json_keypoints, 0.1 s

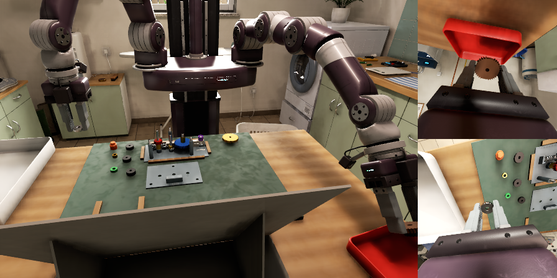R 382 -377 148, 0 1 -100, 0 100 1, 27. L 770 293 82, 67 8 -74, -12 99 -1, 52. Base. Camera 1026 -135 444, -86 15 -49, 17 99 1
{"right": {"points": [381.8, -378.5, 268.3, 381.9, -400.7, 148.1, 381.9, -354.0, 148.5]}, "left": {"points": [690.0, 283.7, 170.5, 766.0, 328.4, 81.5, 774.7, 257.2, 82.0]}, "base": [0.0, 0.0, 0.000]}

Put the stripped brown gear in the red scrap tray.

{"right": {"points": [381.2, -378.9, 268.5, 381.4, -387.8, 148.4, 381.4, -367.5, 148.6]}, "left": {"points": [689.6, 283.0, 161.3, 767.1, 322.7, 73.2, 774.6, 261.3, 73.9]}, "base": [0.1, 0.0, 0.000]}
